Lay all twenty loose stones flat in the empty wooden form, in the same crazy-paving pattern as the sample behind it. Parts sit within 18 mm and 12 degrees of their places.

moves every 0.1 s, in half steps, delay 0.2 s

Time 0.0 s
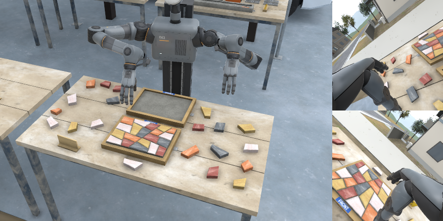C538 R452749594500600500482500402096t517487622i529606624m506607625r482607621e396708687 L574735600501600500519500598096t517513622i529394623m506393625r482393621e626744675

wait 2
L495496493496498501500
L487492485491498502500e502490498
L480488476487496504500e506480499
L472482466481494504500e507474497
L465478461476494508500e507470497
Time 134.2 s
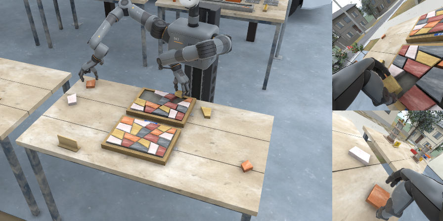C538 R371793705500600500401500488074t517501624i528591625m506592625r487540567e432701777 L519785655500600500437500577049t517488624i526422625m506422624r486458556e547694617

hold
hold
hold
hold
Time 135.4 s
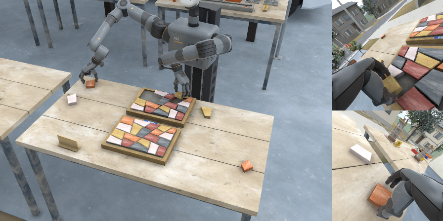C538 R370798704500600500401500488065t517505624i527587625m506586625r487540567e429701773 L518787654494600496436500577049t517488624i526422625m506422625r486458556e546694617

R502502500t500504500i500496500m500495500 L500514500
R500502500t500504500i500495500m500495500 L500518498
R500502500t500499500i500495500m500499500 L500514498
Ri500495500 L500506500
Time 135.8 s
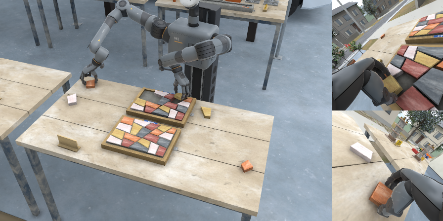C538 R370800704500600500401500487055t517510624i527582625m506580625r487540567e428701773 L518790654494600496436500577049t517488624i526422625m506422625r486458556e545696617

Rt500503500i500499500m500498500
Rt500511500i500497500m500495499r500500498 L500500500
Rt501517498i500495499m500493498r500500497
Rt501517498i500493499m500492498r500500497
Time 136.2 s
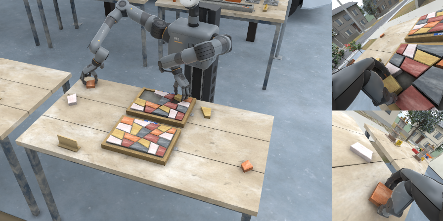C538 R370800704500600500401500487053t517509624i526579625m506579625r487540566e428701773 L518791653494600496436500577049t517488624i526422625m506422625r486458556e545697617

Rt501517498i499492499m500491498r500500497
Rr500500497
Rr500500497
Rr500500497
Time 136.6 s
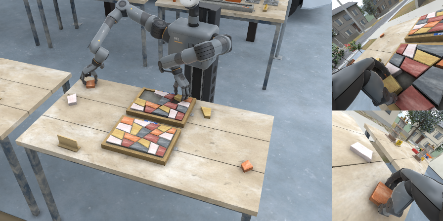C538 R370800704500600500401500487051t517511624i526579625m506579624r487540562e428701773 L518791653494600496436500577049t517488624i526422625m506422625r486458556e545697617

L502500500
Rr500501497
hold
hold
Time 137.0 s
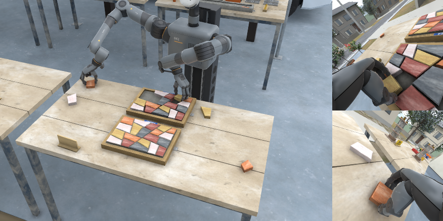C538 R370800704500600500401500487051t517511624i526579625m506579624r487540559e428701773 L518792653494600496436500577049t517488624i526422625m506422625r486458556e545697617

R511482496500506500500r500501499 Lt501491499i500505499m500504499
R524466492500514500500 L502496500t500499500i500501500m500501500
R537452487500522500500 L502492500t500501500i500499500m500499500
R550444483500530500500 L503490496t500501500i500498500m500498500
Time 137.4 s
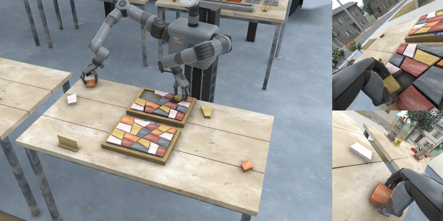C538 R372798703500600500400500491051t517511624i526579625m506579624r487542557e429701773 L518792653495600496436500577050t517488624i526422625m506422625r486458556e545697617

R557448480500534500500 L511488484t500501500i500497500m500498500
R559458477500536498500 L521486467500502500500t500503500i500495500m500495500r500501502
R561476477500536498500 L532490441505504493500t500506500i501493500m500492500r500501505
R563492478502536500500 L544496421509504487500t500504500r500500506
